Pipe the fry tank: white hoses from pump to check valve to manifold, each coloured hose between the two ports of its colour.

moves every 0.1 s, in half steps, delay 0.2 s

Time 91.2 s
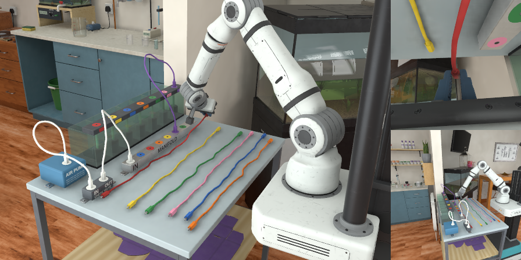C524 R521644622529565570408500538014e556528529

R551404448
R550402452
R552400456
R553400460498502498500
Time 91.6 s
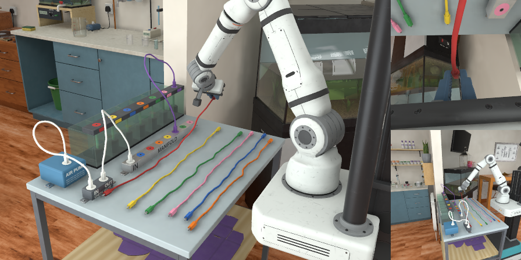C524 R527622613529565571407500538014e570515514

R551394464
R552388468500500500500
R554382472502500502500
R557378477502500504500
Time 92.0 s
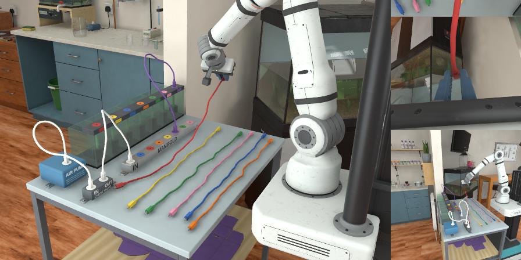C524 R535601607529565570408500538014e585507499

R559378479499500506500
R562376483497500510500
R564376488494502513500
R566380490490502515500
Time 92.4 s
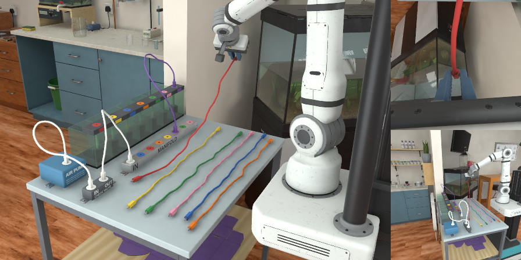C524 R545580602527567569408498538014e599505483

R565386492488500517500
R567388494484498518500
R567392496481500520500
R557398497477498523500
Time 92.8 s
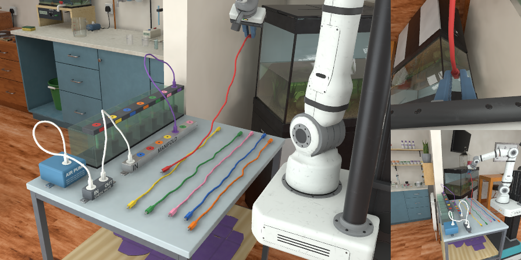C524 R556559601520575563408491539014e605506472

R543404495473498525500
R522418489469496524500
R498442484467496524500
R461472475465496524500
